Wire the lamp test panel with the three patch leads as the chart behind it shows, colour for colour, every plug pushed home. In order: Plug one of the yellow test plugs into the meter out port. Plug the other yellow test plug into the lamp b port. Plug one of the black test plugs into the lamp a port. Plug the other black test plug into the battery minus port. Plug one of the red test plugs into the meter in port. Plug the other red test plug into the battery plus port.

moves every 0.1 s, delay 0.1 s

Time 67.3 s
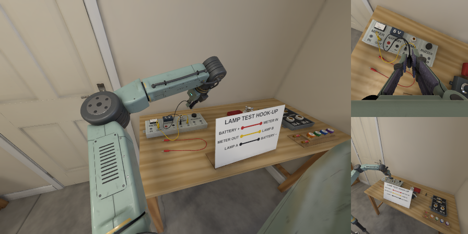C536 R516573386478580555585488552010e452542315 E467536

R453467510520508510500e459506476
R451470512521508510500e457516476
R454477517522508509500
R456486524523508508500
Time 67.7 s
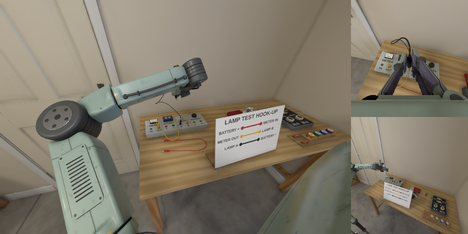C536 R497559391476558578592488538010e435544305 E467536

R469506530521510504500
R482525534518513502500
R497542527514513501500
R507553517510511502500
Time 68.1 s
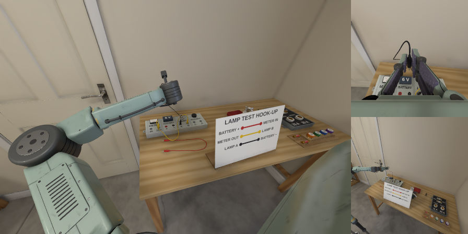C536 R485563403486532594597485520010e421555296 E467536

R514557504508509504500
R516557495508508505500
R515555488508506506500
R514555484507505507500
